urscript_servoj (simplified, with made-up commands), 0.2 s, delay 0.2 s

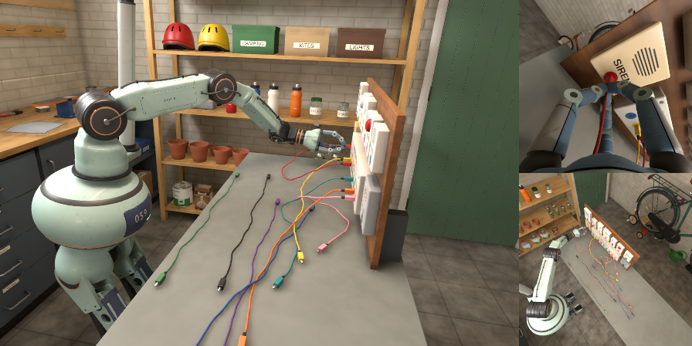R joints -47 70 56 64 -56 13, 663 488 89, 99 -1 -15, 7 -86 50, 0, tips 0 -5 146, 10 6 145, -5 3 145. Torso joints 291. Base. Camera 621 -855 477, -19 91 -36, 98 22 3
servoj([-0.8288, 1.2197, 0.9820, 1.1132, -0.9786, 0.2275])
rq_move(255)
set_thumb([0.000, -0.005, 0.146])
set_index([0.010, 0.006, 0.145])
set_middle([-0.005, 0.003, 0.145])
set_torso([0.291])
set_base([0.000, 0.000, 0.0000])

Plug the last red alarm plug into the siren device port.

servoj([-0.8280, 1.2154, 0.9898, 1.1157, -0.9747, 0.2280])
rq_move(241)
set_thumb([0.000, -0.019, 0.147])
set_index([0.016, 0.010, 0.146])
set_middle([-0.016, 0.009, 0.146])
set_base([0.000, 0.000, -0.0004])
